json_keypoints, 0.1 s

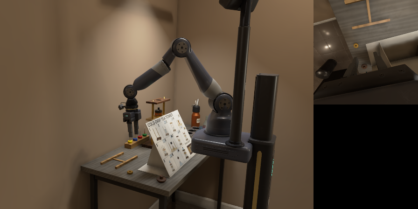R 440 270 201, -10 -2 -100, 5 -100 1, 48. Base. Camera -305 1444 614, 46 -87 -18, -88 -47 3
{"arm": {"points": [451.8, 272.6, 320.3, 438.5, 304.3, 200.4, 442.2, 236.4, 201.3]}, "base": [0.0, 0.0, 0.000]}

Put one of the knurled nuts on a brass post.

{"arm": {"points": [441.9, 310.2, 267.7, 421.2, 338.6, 148.0, 439.5, 273.1, 148.7]}, "base": [0.0, 0.1, 0.000]}
